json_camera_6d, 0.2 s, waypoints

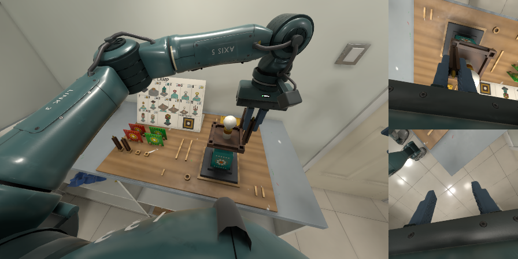R 425 23 273, -1 73 68, 64 -52 56, 63. L 161 -11 370, 1 73 68, -98 -14 16, 15. Base. Head 12 43. Camera 567, 0 -73 -68
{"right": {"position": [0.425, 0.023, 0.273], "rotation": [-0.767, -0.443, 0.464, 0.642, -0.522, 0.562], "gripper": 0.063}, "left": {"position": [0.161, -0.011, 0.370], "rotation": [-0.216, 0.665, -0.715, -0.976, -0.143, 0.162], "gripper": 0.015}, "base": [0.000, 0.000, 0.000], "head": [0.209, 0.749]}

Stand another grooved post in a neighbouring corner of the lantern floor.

{"right": {"position": [0.425, 0.023, 0.273], "rotation": [-0.767, -0.445, 0.462, 0.642, -0.522, 0.562], "gripper": 0.063}, "left": {"position": [0.159, -0.004, 0.376], "rotation": [-0.238, 0.661, -0.712, -0.971, -0.162, 0.174], "gripper": 0.000}, "base": [-0.001, 0.000, 0.001], "head": [0.208, 0.749]}
